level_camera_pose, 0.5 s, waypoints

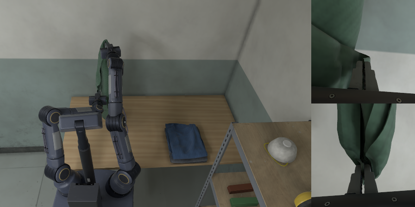R -223 842 1346, -32 7 94, -95 0 -32, 4. L -300 1220 1329, -12 17 98, -99 0 -12, 3. Base. Camera 1603, 6 70 72, 100 -8 0
R444710587468507594405500468004 L425805582488517598401500488003 B500500500

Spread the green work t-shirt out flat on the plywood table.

R446708579467507594406500467000 L410793582497515599400500497000
